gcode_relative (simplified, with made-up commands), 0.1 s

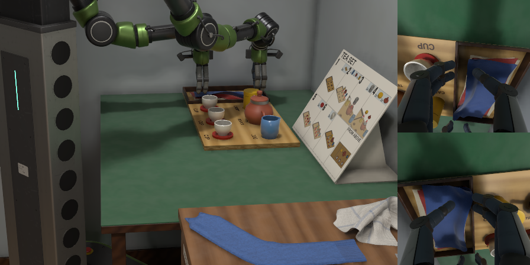R 695 -202 70, -3 -4 -100, -67 -74 5, 32, tips 0 -25 146, 12 24 146, -12 24 147. L 541 -65 69, -3 -4 -100, 67 74 -5, 32, tips 0 25 146, 12 -24 147, -12 -24 147. Base. Camera -1190 -1477 763, 72 59 -36, 64 -77 2

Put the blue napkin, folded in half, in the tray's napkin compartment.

T1 G91 G1 X0.7 Y0.7 Z-0.3 A0.0 B0.0 C0.0 S31.9
T1 M100 (index) 0.0 1.1 0.0
T1 M100 (middle) 0.0 0.9 0.0
T2 G91 G1 X1.4 Y1.5 Z0.2 A0.1 B-0.2 C0.0 S31.9
